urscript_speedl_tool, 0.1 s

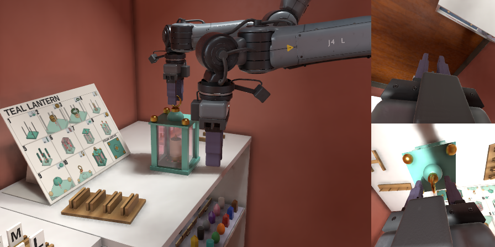R -33 280 1180, 0 100 -1, -33 -1 -94, 53. L 58 278 670, 0 100 0, 19 0 98, 24. Base. Camera 522, 0 30 96, 100 0 0

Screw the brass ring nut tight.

speedl(in_tool([0.000, 0.000, 0.000, 0.00, 0.00, 0.00]), a=5) # right
rq_move(99) # right
speedl(in_tool([0.000, 0.000, 0.000, 0.00, 0.00, 0.00]), a=5) # left
rq_move(191) # left
set_base([0.000, 0.000, 0.00])
